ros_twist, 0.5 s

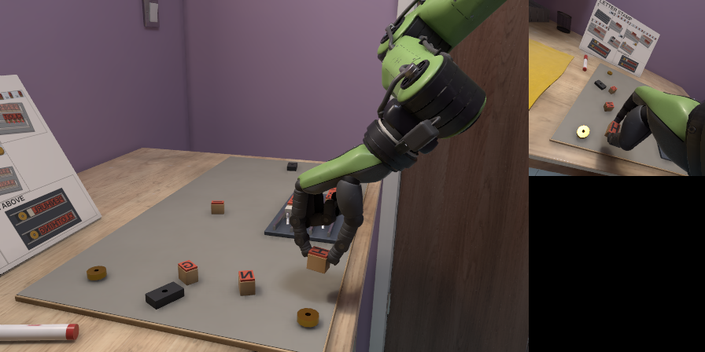R 309 -460 79, 12 -6 -99, -7 -100 5, 9, tips 15 29 124, 15 62 125, 7 44 63, -10 42 56. Base. Camera 782 -328 320, -88 -38 -29, -40 92 0

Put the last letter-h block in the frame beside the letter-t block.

twist: {linear: {x: -0.011, y: 0.030, z: 0.010}, angular: {x: -0.02, y: 0.00, z: 0.71}}
gripper: {position: 0.000}
thumb: {thumb_x: 0.000, thumb_y: 0.000, thumb_z: 0.000}
index: {index_x: 0.000, index_y: 0.000, index_z: 0.000}
middle: {middle_x: 0.000, middle_y: 0.000, middle_z: 0.000}
ring: {ring_x: 0.000, ring_y: 0.000, ring_z: 0.000}
cmd_vel: {linear: {x: 0.000, y: 0.000}, angular: {z: 0.000}}
